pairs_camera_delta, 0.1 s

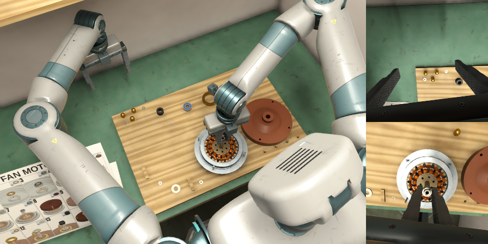R 133 55 1091, 3 45 89, 94 -32 13, 21. L -259 -160 1156, 2 46 89, 87 -46 21, 128. Base. Camera 1128, -3 -45 -89

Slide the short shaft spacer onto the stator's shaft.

R: position x=+1 y=+17 z=+33 grip=-21 | L: position x=+0 y=+0 z=+0 | base forward=+0 left=+0 turn_left=+0.0
